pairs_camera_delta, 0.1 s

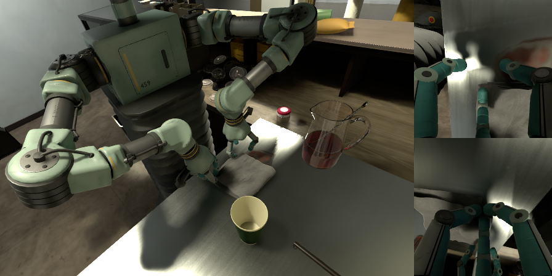R 21 129 711, 44 59 68, -37 -57 74, 7, tips 0 -11 147, 10 3 146, -10 8 147. L 126 38 799, 24 64 73, 96 -4 -28, 56, tips 0 36 147, 31 -18 147, -31 -18 147. Camera 1519, -15 -72 -68

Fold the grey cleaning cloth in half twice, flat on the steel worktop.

R: position x=+1 y=+2 z=+1 grip=-7 thumb thumb_x=+0 thumb_y=+6 thumb_z=-3 index index_x=-8 index_y=-2 index_z=-4 middle middle_x=+8 middle_y=-7 middle_z=-5 | L: position x=+0 y=+1 z=+2 rotation rx=+0.5 ry=+0.1 rz=-0.2 grip=+2 thumb thumb_x=+0 thumb_y=+0 thumb_z=+0 index index_x=+1 index_y=+0 index_z=+0 middle middle_x=-3 middle_y=-3 middle_z=+1
